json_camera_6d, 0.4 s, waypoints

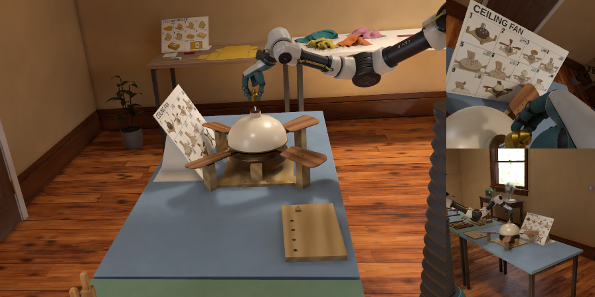R 114 -190 1689, 9 92 37, -81 -15 57, 18, tips 15 31 124, 24 65 125, 6 63 124, -10 43 56, -22 42 51. Base. Camera 1524, -9 -92 -38
{"arm": {"position": [0.114, -0.190, 1.689], "rotation": [-0.582, 0.353, -0.732, -0.807, -0.147, 0.571], "gripper": 0.018, "thumb": [0.015, 0.031, 0.124], "index": [0.024, 0.065, 0.125], "middle": [0.006, 0.063, 0.124], "ring": [-0.010, 0.043, 0.056], "little": [-0.022, 0.042, 0.051]}, "base": [0.000, 0.000, 0.000]}

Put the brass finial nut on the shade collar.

{"arm": {"position": [0.115, -0.174, 1.700], "rotation": [-0.598, 0.352, -0.720, -0.797, -0.161, 0.583], "gripper": 0.003, "thumb": [0.016, 0.042, 0.120], "index": [0.023, 0.057, 0.123], "middle": [0.006, 0.059, 0.123], "ring": [-0.010, 0.043, 0.056], "little": [-0.021, 0.041, 0.051]}, "base": [0.000, 0.000, 0.000]}
